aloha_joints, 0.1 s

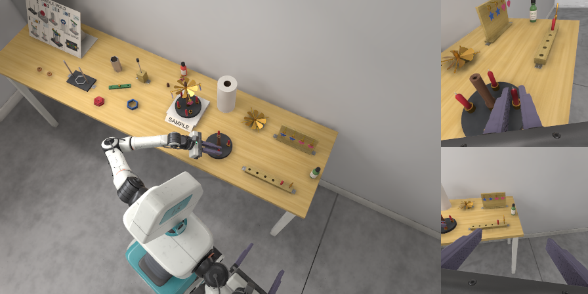R joints 98 128 -10 134 -40 90 31, 197 -336 404, 85 9 -53, 5 -99 -10, 128. L joints 27 64 -35 123 -114 44 1, 506 169 64, 59 -57 -58, -70 -72 0, 18. Torso joints 269. Base. Camera -15 -285 1642, 31 27 -91, 68 -73 2
[0.471, 1.111, -0.608, 2.148, -1.986, 0.761, 0.025, 0.14, 1.712, 2.236, -0.175, 2.341, -0.706, 1.578, 0.549, 1.00, 0.269, 0.000, 0.000, 0.000]

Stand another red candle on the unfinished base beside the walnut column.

[0.475, 1.109, -0.608, 2.150, -1.986, 0.767, 0.027, 0.23, 1.711, 2.235, -0.174, 2.340, -0.706, 1.578, 0.549, 1.00, 0.269, 0.000, 0.000, 0.000]
